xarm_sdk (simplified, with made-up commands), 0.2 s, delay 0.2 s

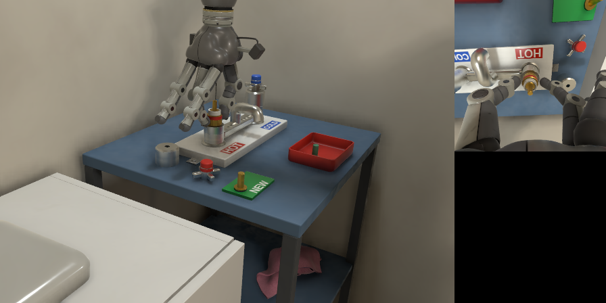R 644 82 87, 0 0 -100, -8 100 0, 38, tips 0 -32 176, 30 124 157, 0 30 178, -30 124 158. Base. Camera 51 741 369, 59 -71 -38, -75 -66 4
arm.set_servo_cartesian([643.8, 81.6, 86.6, 179.8, 0.1, -175.6])
arm.set_gripper_position(213)
arm.move_thumb(0.0, -31.7, 175.6)
arm.move_index(30.3, 123.9, 157.4)
arm.move_middle(0.0, 29.8, 178.3)
arm.move_ring(-30.3, 123.7, 157.9)
base.move(0.0, 0.0, 0.0)

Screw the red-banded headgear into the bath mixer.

arm.set_servo_cartesian([643.2, 81.7, 86.6, 179.8, 0.1, -129.9])
arm.set_gripper_position(214)
arm.move_thumb(0.0, -31.0, 175.5)
arm.move_index(30.3, 124.3, 157.1)
arm.move_middle(0.0, 29.1, 178.2)
arm.move_ring(-30.3, 125.7, 156.2)
base.move(-0.1, 0.0, 0.0)
